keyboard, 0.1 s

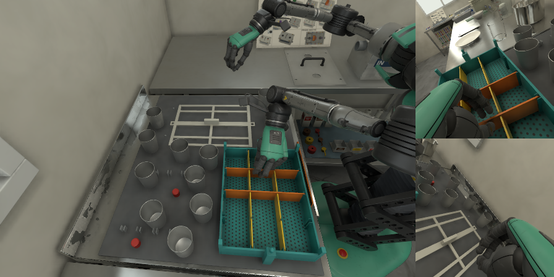R 75 419 722, -20 98 -8, -90 -22 -38, 0, tips 15 42 122, 23 56 124, 6 56 124, -10 40 65, -21 39 58. L 114 557 370, -24 97 -8, 5 9 99, 12, tips 15 -33 124, 24 -60 125, 7 -61 125, -10 -42 59, -22 -41 53. Base. Camera 624, -5 74 67, 100 7 0

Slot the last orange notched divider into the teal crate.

R> d9 f5 s21 e1 j1 z8 L> a3 r9 s4 e3
